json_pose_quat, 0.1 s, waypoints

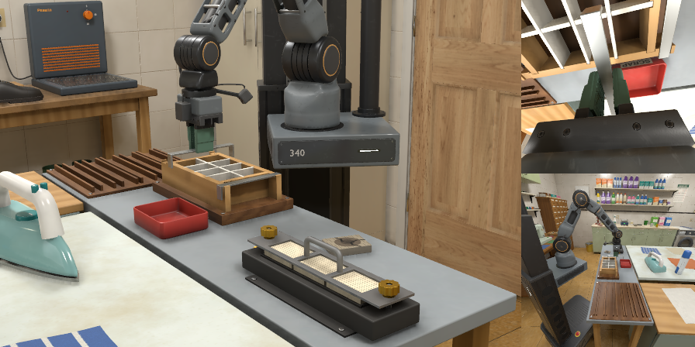R 380 -264 130, 1 0 -100, 85 52 1, 15. Base. Camera 1791 -193 460, -96 3 -27, 4 100 -2
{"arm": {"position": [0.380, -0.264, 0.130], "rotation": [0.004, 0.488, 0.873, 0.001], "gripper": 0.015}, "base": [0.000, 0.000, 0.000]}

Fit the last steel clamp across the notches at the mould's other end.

{"arm": {"position": [0.226, -0.296, 0.115], "rotation": [0.003, 0.498, 0.867, 0.000], "gripper": 0.000}, "base": [0.000, 0.000, -0.001]}
